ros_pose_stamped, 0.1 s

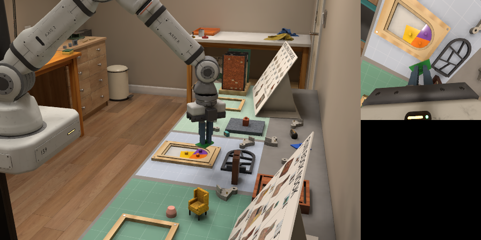R 626 143 96, 0 0 -100, 80 60 0, 11. Base. Camera 847 -931 580, -25 90 -36, 96 27 0
pose: {position: {x: 0.6259, y: 0.1434, z: 0.0962}, orientation: {x: 0.447, y: 0.895, z: -0.001, w: 0.003}}
gripper: {position: 0.0106}
base: {forward: 0.0000, left: 0.0000, turn_left: 0.000}

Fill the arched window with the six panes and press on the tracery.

pose: {position: {x: 0.5963, y: 0.1779, z: 0.0967}, orientation: {x: 0.567, y: 0.824, z: -0.002, w: 0.002}}
gripper: {position: 0.0000}
